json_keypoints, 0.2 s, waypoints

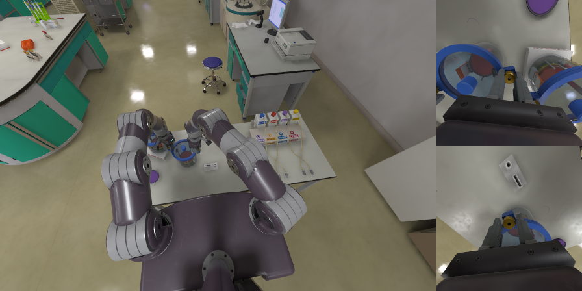R 509 39 159, 0 0 -100, -91 41 0, 33. L 551 210 160, 1 0 -100, 58 82 1, 22. Base. Camera 13 -10 969, 52 -9 -85, -16 -99 0
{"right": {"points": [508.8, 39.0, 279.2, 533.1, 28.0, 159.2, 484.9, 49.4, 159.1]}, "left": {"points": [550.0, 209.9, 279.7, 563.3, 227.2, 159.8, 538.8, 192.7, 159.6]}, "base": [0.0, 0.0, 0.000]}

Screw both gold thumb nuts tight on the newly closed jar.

{"right": {"points": [508.8, 38.0, 279.4, 521.1, 24.2, 159.4, 497.1, 52.9, 159.5]}, "left": {"points": [549.9, 209.3, 280.0, 566.2, 218.5, 160.2, 536.1, 201.3, 159.8]}, "base": [0.0, 0.1, 0.000]}
